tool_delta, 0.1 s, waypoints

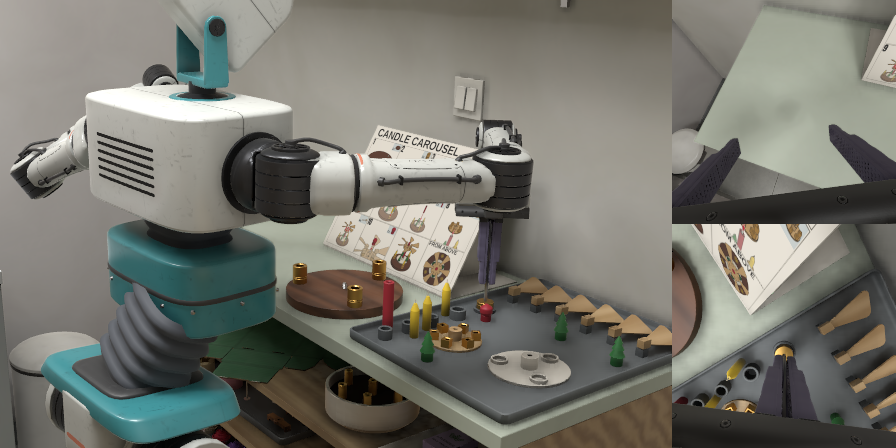R 287 545 1559, 0 100 0, 100 0 -8, 5. L -286 460 1931, 24 87 44, 88 0 -48, 128. Base. Camera 618, 1 28 96, 100 -2 0

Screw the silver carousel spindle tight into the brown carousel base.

R502493452500500489495 L500500500499500499500 B501500500
